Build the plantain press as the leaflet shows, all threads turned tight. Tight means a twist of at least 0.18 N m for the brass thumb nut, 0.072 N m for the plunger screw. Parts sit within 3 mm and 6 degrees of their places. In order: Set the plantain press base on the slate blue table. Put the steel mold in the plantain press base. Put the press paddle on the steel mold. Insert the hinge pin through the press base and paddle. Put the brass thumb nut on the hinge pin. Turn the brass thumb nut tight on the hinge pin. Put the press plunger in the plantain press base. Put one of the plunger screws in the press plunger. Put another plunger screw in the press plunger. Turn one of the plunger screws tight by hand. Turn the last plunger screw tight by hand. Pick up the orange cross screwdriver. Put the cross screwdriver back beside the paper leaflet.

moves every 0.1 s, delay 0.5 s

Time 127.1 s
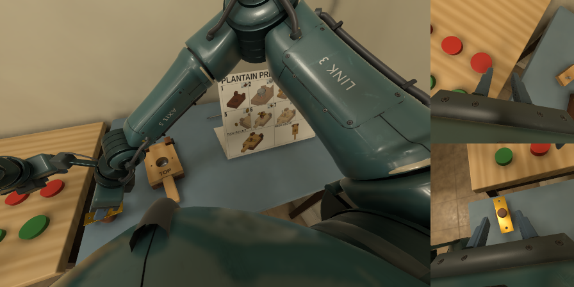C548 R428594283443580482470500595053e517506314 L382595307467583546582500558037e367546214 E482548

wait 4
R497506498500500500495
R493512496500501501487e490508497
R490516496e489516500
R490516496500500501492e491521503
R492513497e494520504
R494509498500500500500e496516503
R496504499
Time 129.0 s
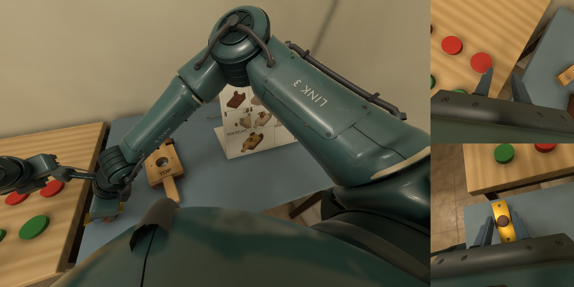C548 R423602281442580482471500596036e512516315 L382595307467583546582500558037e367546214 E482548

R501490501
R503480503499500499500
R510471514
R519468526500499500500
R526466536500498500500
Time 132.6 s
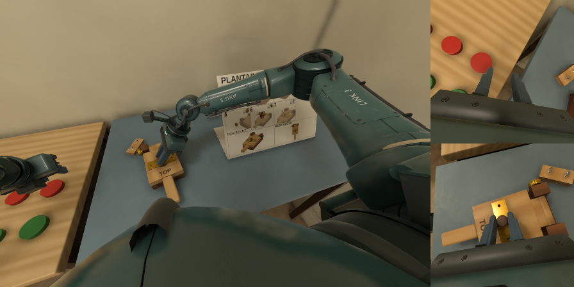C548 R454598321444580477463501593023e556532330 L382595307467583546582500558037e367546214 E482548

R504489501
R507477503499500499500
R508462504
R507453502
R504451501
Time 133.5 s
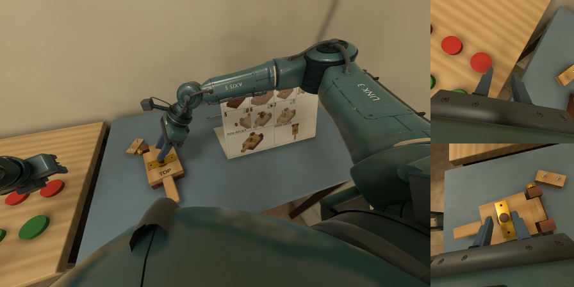C548 R457587322445580477464502593038e559528329 L382595307467583546582500558037e367546214 E482548

Re501500500
hold
hold
E502500
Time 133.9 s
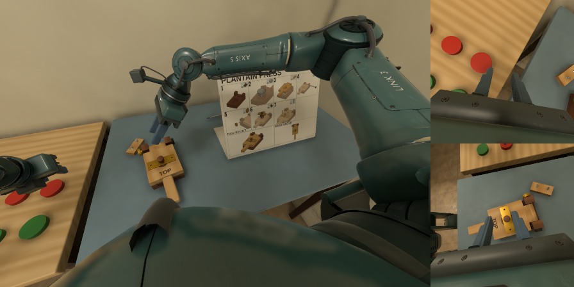C548 R457571322445580477463502593038e562520328 L382595307467583546582500558037e367546214 E482548

E516500
E543500
E578500
E610500
E633500
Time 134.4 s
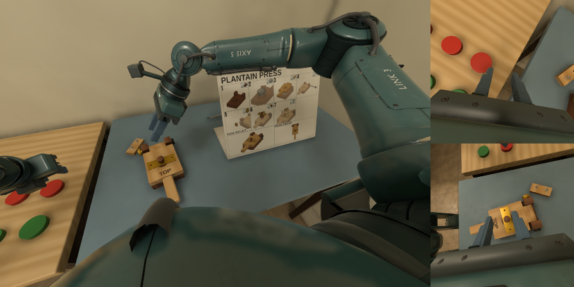C548 R457570323445580477463502593038e562519328 L382595307467583546582500558037e367546214 E482548

E643500
E640500
E623500
E593500
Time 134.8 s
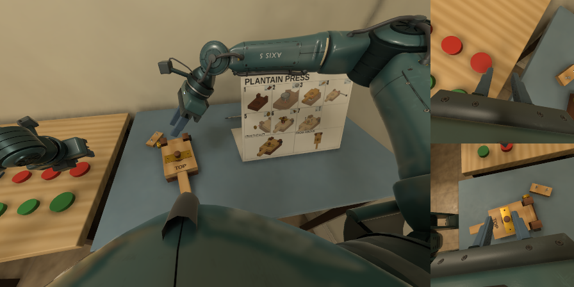C548 R482570331441580492489502599038e585519308 L406595335480583553594500535037e368546248 E497548

E557500
hold
hold
hold
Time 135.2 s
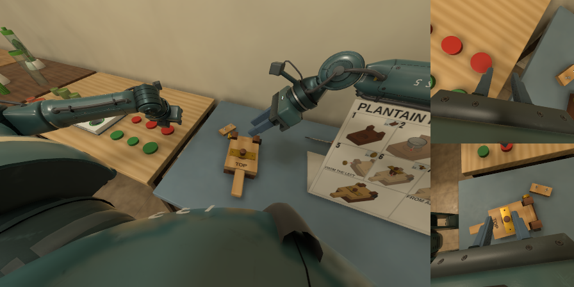C548 R535570326444580522540502592038e613519256 L471595368509583555599500483037e394546313 E527548

hold
hold
hold
B500500499
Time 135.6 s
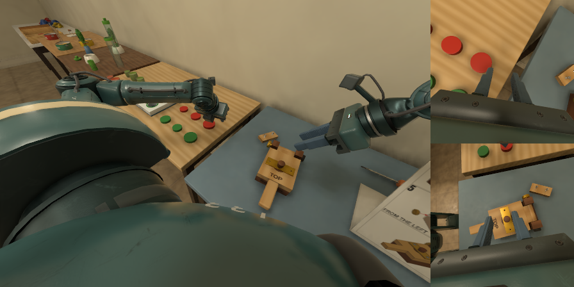C548 R558570314452580536562502579038e615519227 L506595371523583551591500459037e419546337 E542548

B500499493
B500497481
B501495466
B501493453
B501491442
B501489433
R500500499 B501488426
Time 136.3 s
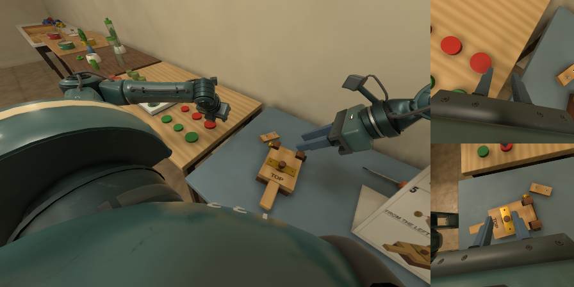C548 R559570314452580536562502578038e616519224 L507595371523583551591500458037e421546338 E542548

B501488424
B501488423
B501489426
B501490432
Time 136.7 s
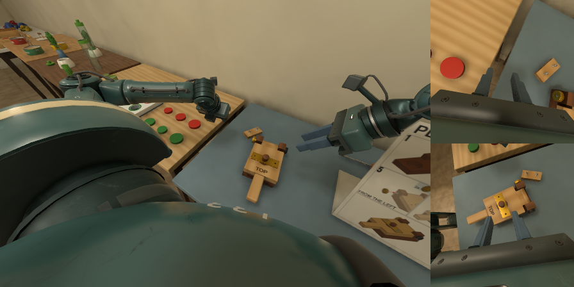C548 R559570314452580536562502578038e615519226 L507595371523583551591500458037e419546337 E542548

B501491439
B501492450
B501494462
B500496476
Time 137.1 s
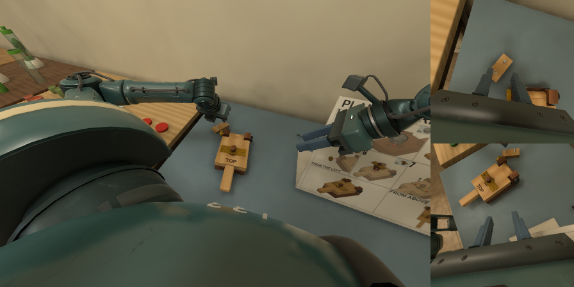C548 R559570314452580536562502578038e615519226 L507595371523583551591500458037e419546337 E542548

hold
hold
hold
hold
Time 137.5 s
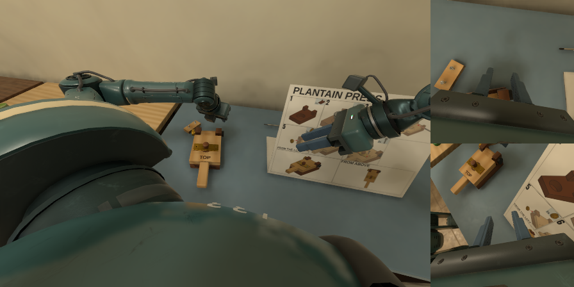C548 R559570314452580536562502578038e615519226 L507595371523583551591500458037e419546337 E542548

hold
hold
hold
hold
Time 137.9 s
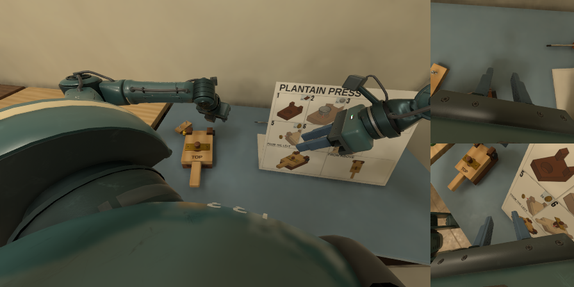C548 R559570314452580536562502578038e615519226 L507595371523583551591500458037e419546337 E542548

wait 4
L492501502497495500500
L483501504493489500497
L471502508488482499500
L462504511483476499496
L453505513479471499500
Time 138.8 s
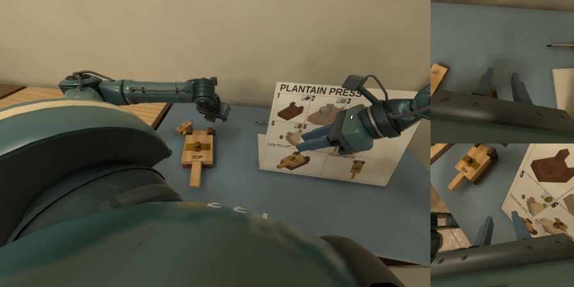C548 R559570314452580536562502578038e615519226 L507595371523583551591500458037e419546337 E542548

L450505514477469499497
L450504514478469499500
L456504511480472499500
L465505509483476499500
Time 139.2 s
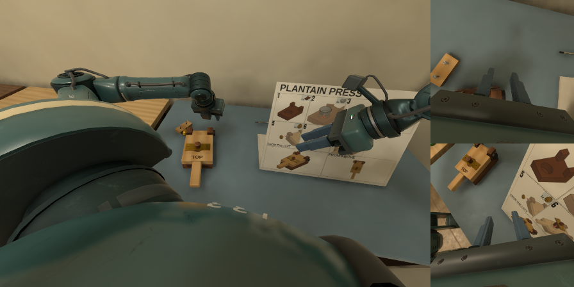C548 R559570314452580536562502578038e615519226 L496596375512590541598495482030e416543335 E542548

L473506507487481499500
L484510504493489500500
L492511502
L498508501
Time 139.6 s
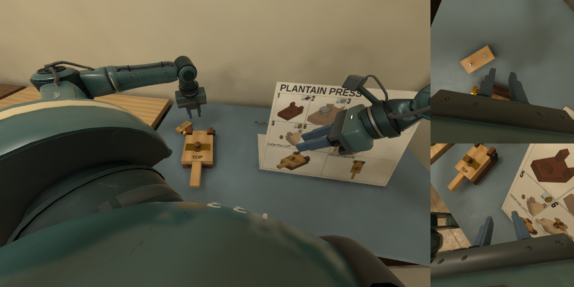C548 R559570314452580536562502578038e615519226 L479598380502599517597495522027e413540333 E542548

L500503500500500500500
hold
hold
hold
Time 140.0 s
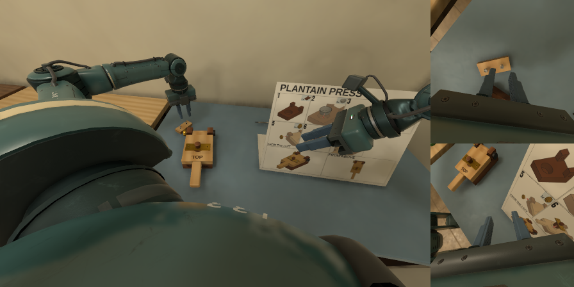C548 R559570314452580536562502578038e615519226 L469601382500600501590499544027e412540332 E542548

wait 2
L501507501500501500493
L501514501500501500489
L500517501
L500514501
L500508500
hold
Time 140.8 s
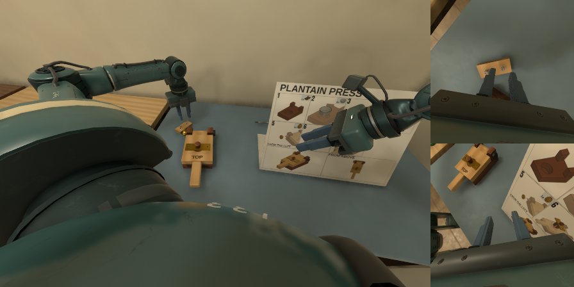C548 R559570314452580536562502578038e615519226 L469602382500600501590500544027e412540332 E542548

L500500500
L500500500499500500483
hold
L500500500500500500500
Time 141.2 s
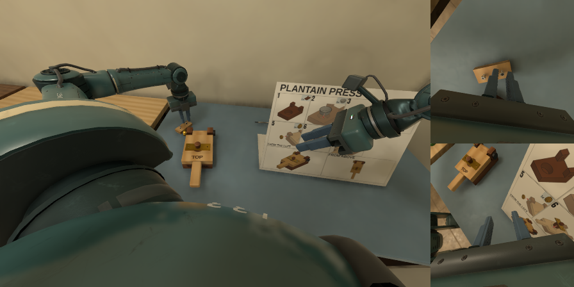C548 R559570314452580536562502578038e615519226 L469609383500600501590500544016e413541333 E542548

hold
L500500500
hold
hold
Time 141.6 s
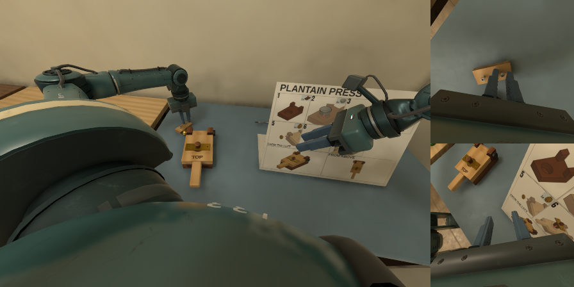C548 R559570314452580536562502578038e615519226 L469609383500600500590500544011e413542333 E542548

L500488499
L501476494
L504467479500499500500
L508465462500498500500
L511464450500498500500
L512470444500498500500
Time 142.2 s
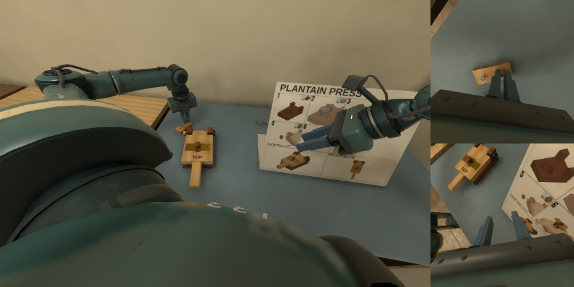C548 R559570314452580536562502578038e615519226 L469609383500600500590500544008e413542333 E542548

L513483439500497500500
L513497439
L512507446499498500500
L510513456
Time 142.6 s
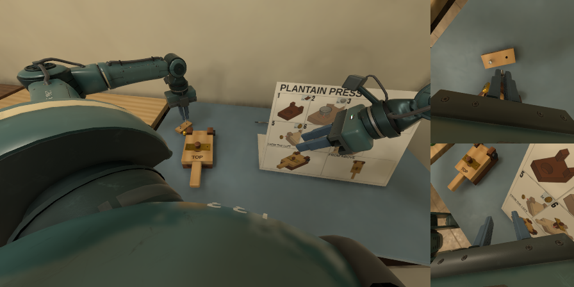C548 R559570314452580536562502578038e615519226 L471595372500600501589500545008e407535328 E542548

L506516473
L503515488
L501510497
L500504499500499500500
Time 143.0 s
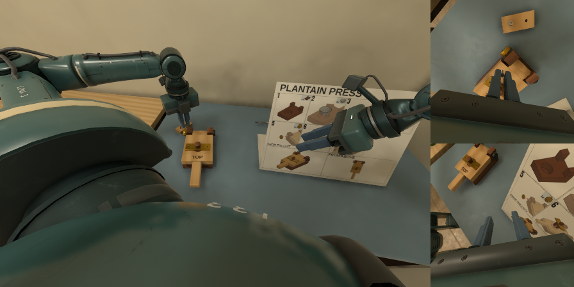C548 R559570314452580536562502578038e615519226 L475589350500600502588499548008e404531324 E542548

hold
hold
hold
hold
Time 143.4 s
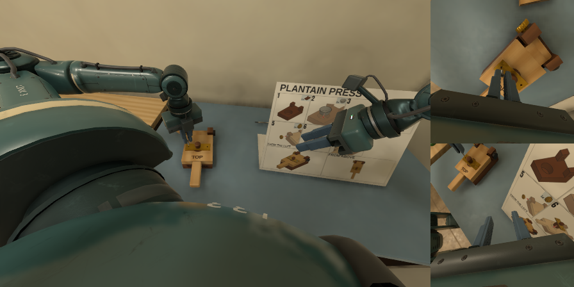C548 R559570314452580536562502578038e615519226 L478594338499600501587500549008e404531324 E542548

hold
L500500501
L498502502499500500500
L498504503498500500500
L498505502
L500505500
L500505500
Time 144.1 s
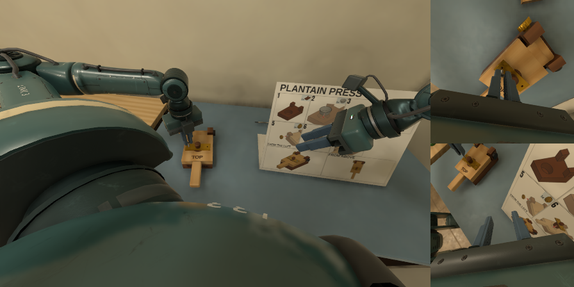C548 R559570314452580536562502578038e615519226 L478595337499600501587500549008e404531324 E542548

L500505500
L500506500
L500506500
L500506500
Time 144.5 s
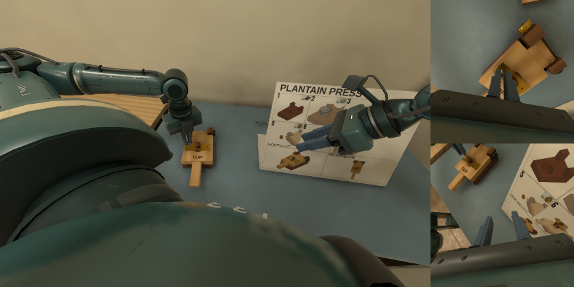C548 R559570314452580536562502578038e615519226 L477597338499600499587501549008e404531324 E542548

L500505500
hold
L500500500
hold
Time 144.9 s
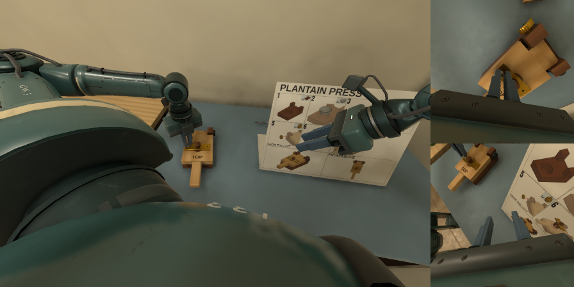C548 R559570314452580536562502578038e615519226 L477599338499600500587501549008e404531325 E542548

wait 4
L500500500500500500510
L500499500
L499491500501499500500
L498483504501498500504
L492484518501493500500
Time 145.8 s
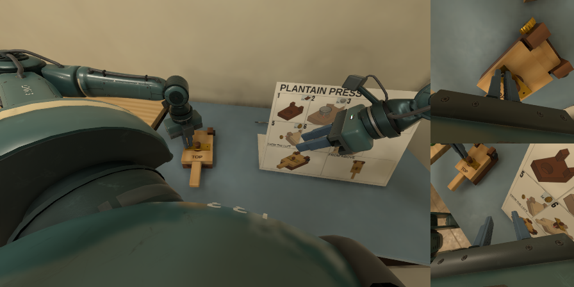C548 R559570314452580536562502578038e615519226 L477601338499600500587501550008e404531325 E542548

L486491533501487500500
L481499544500483499500
L478504550500482499504
L478507550500483500500
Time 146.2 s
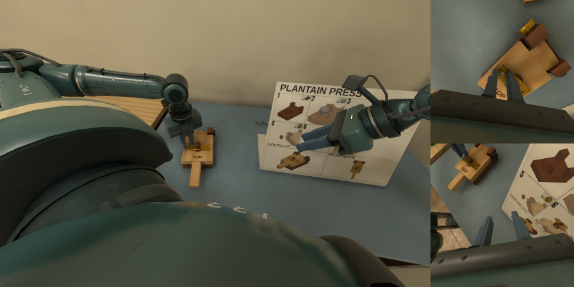C548 R559570314452580536562502578038e615519226 L476597339499600501586500551020e404530324 E542548

L480508547500483500500
L483508540500486500500
L487509530500489500500
L493511517501494500500
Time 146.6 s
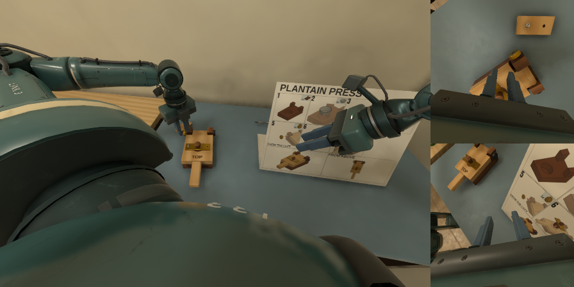C548 R559570314452580536562502578038e615519226 L471595353500600501575500566024e403529323 E542548

L497512507
L499508502
L500503501500500500500
hold
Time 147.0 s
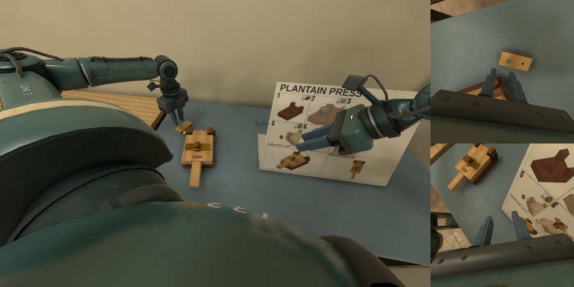C548 R559570314452580536562502578038e615519226 L463599373500600500557500582024e405532326 E542548

hold
hold
hold
hold
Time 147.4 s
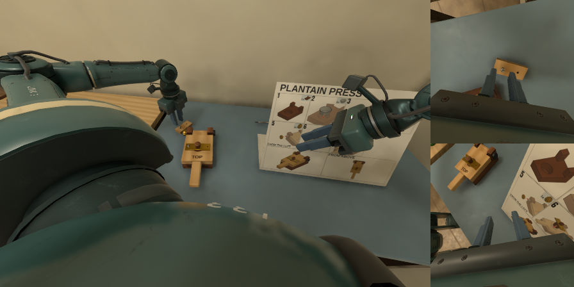C548 R559570314452580536562502578038e615519226 L462602375500600501556499583024e405533326 E542548

L502507500500500500496
L503515499500500500493
L502517499
L501514500
L500508500
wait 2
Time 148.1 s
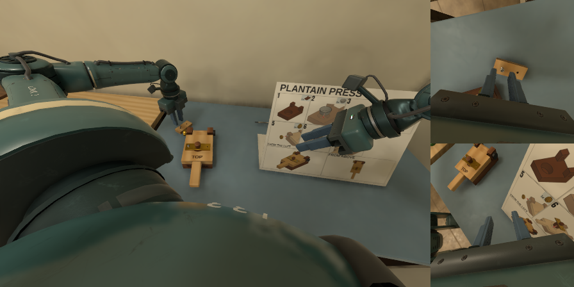C548 R559570314452580536562502578038e615519226 L462603375500600500556500583020e406533327 E542548

L500500500500500500483
hold
hold
hold
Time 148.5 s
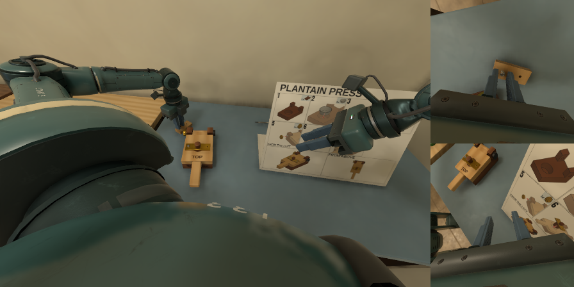C548 R559570314452580536562502578038e615519226 L463609374500600500556500583017e407535328 E542548

hold
hold
L500488499
L502475496500502500500
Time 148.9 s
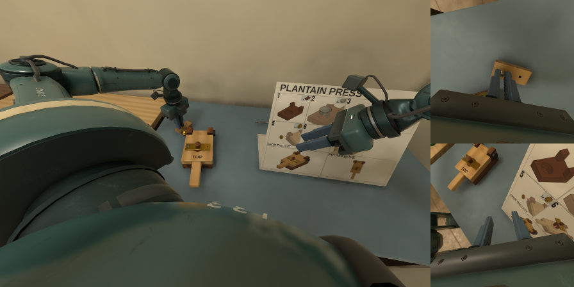C548 R559570314452580536562502578038e615519226 L463609375500600500556500583008e407535328 E542548

L511462487501507500500
L521455478500514500500
L527450471500518501500
L529452467500520501500
L534464462500524500500
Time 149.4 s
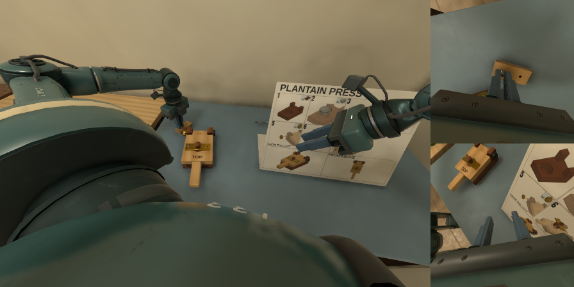C548 R559570314452580536562502578038e615519226 L463608374500600500556500583008e406534327 E542548

L539480458499528500500
L541504457500528500500
L538524460500526500500
L532533465500522500500e521520515
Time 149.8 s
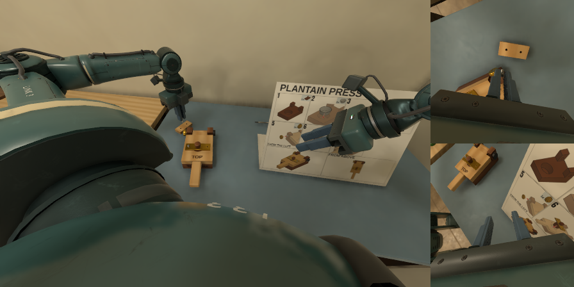C548 R559570314452580536562502578038e615519226 L470589366500600501569499572008e405532326 E542548

L525531474500517500500e519517512
L515524485500510500500
L507519493500505500500
L501510498
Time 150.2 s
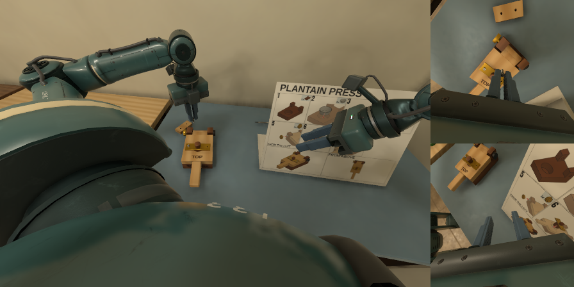C548 R559570314452580536562502578038e615519226 L485580349500600502591499542008e412538333 E542548

hold
hold
hold
hold
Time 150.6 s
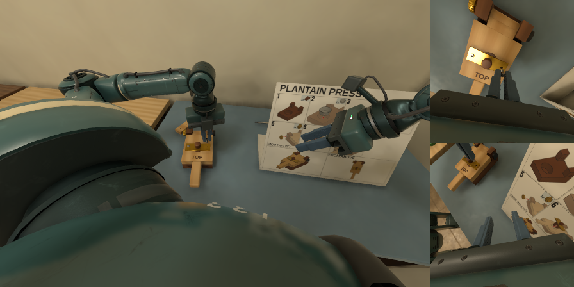C548 R559570314452580536562502578038e615519226 L495593338500600502598499518008e420546338 E542548

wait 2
L500502501499500500500
L498504501498500501500
L498505501
L498505501
L500505501
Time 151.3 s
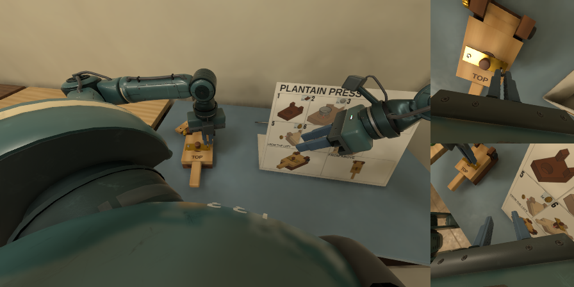C548 R559570314452580536562502578038e615519226 L495595337501600502599499516008e420547338 E542548

L500505500
L500506500
L500506500
L500505500
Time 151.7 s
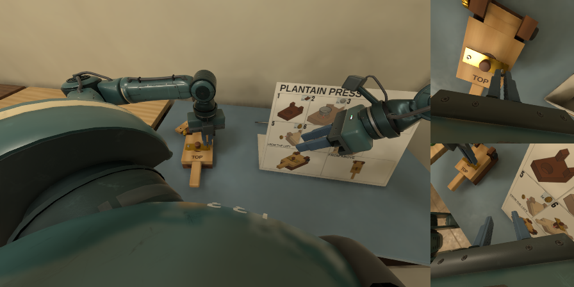C548 R559570314452580536562502578038e615519226 L495597338500600500599500516008e420547337 E542548

L500505500
L500505500
hold
L500500500
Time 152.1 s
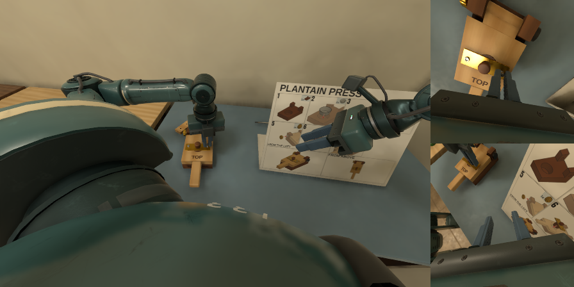C548 R559570314452580536562502578038e615519226 L495600338500600500599500516008e420548337 E542548

hold
hold
hold
hold
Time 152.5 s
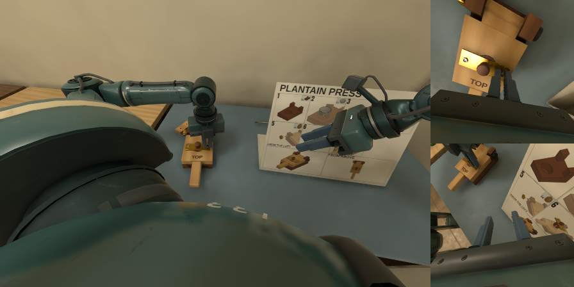C548 R559570314452580536562502578038e615519226 L495601338500600500599500516008e420548337 E542548

hold
L500500500499521501500
L500501501498543501500
L500501501499553501500
L500501501500554500500
L500501501500554500500
L500501500500554500500
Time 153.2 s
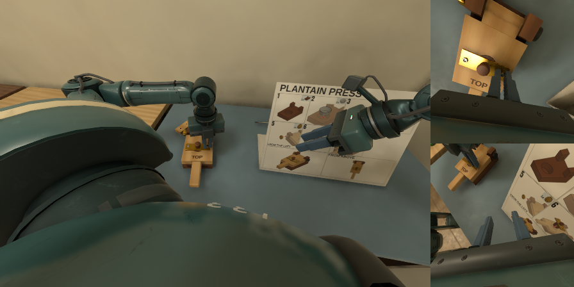C548 R559570314452580536562502578038e615519226 L495601338500600500599500516008e420548337 E542548

L500501500500553500500
L500501500499547500510
L500501500499508500508
L500500500500465500500
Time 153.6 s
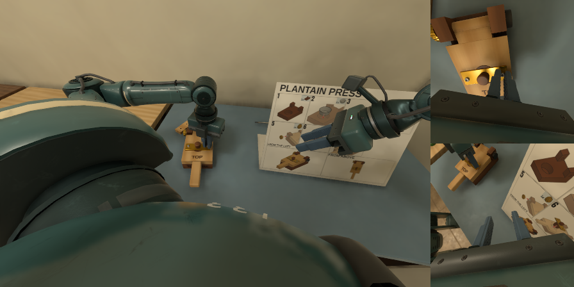C548 R559570314452580536562502578038e615519226 L495601338499600499582500442008e420548337 E542548

L500500500501443500500
L500500500501439500500
L500500500500438500500
L500500500500438500500
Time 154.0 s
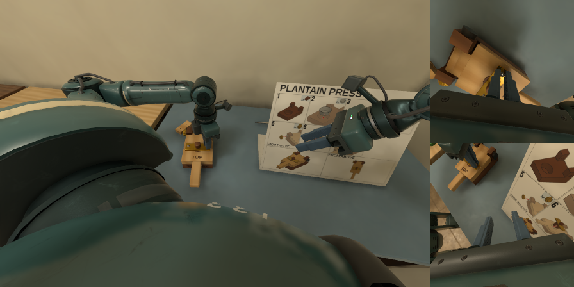C548 R559570314452580536562502578038e615519226 L495601338499600499528499404017e420548337 E542548

L500500500501439500500
L501500500501438500500e500498501
L501500500500439500500
L500499501500439500500
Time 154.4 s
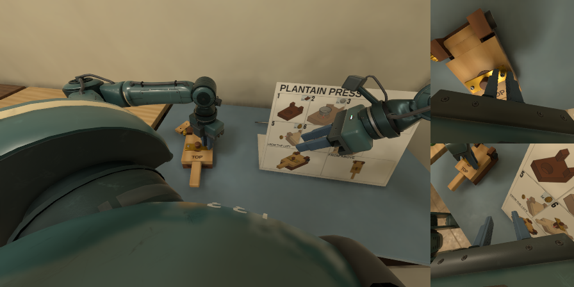C548 R559570314452580536562502578038e615519226 L495601338499600499588500453016e420549337 E542548

L499500500500438500500
L500500500501438500500
L500500500501438500500
L500500500500438500500
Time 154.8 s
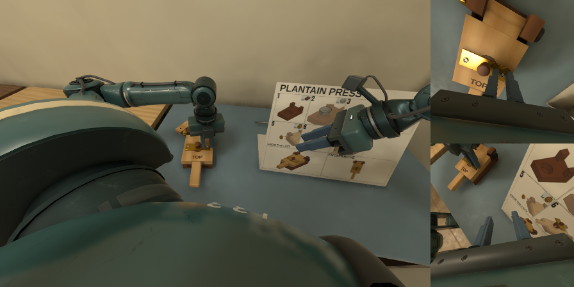C548 R559570314452580536562502578038e615519226 L495601338499600499592501538016e420548337 E542548

L500500500500438500500
L500500500501438500500
L500500500501438500500
L500500500500438499500
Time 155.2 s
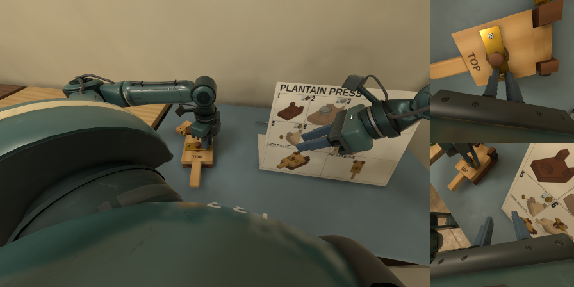C548 R559570314452580536562502578038e615519226 L495601338499600499539501592016e420549337 E542548

L500500500500439499500
L500500500500438500500
L500500500500439500500
L500500500500439500500e500498500
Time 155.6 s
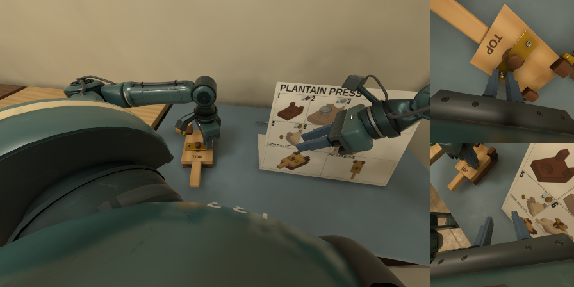C548 R559570314452580536562502578038e615519226 L495601338499600499442500582016e420550337 E542548

L500500500501438500500
L500500500501438500500
L500500499500438500500
L500500500500442500500
